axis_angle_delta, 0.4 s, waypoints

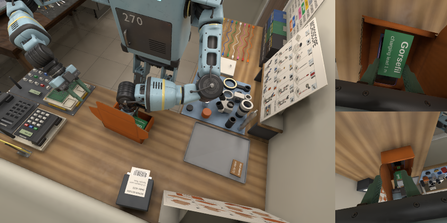R 432 -141 969, 4 62 -78, -100 6 0, 43. L 420 78 870, -1 0 -100, 100 -8 -1, 49. Base. Camera 761 335 1612, -52 -14 -85, -35 93 7

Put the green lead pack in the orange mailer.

right position: 0.0 0.0 0.0
left position: 0.0 -0.3 -3.7; rotation: -0.63 -0.77 0.04 0.3; gripper: 4.3
base: 0.0 0.0 0.0
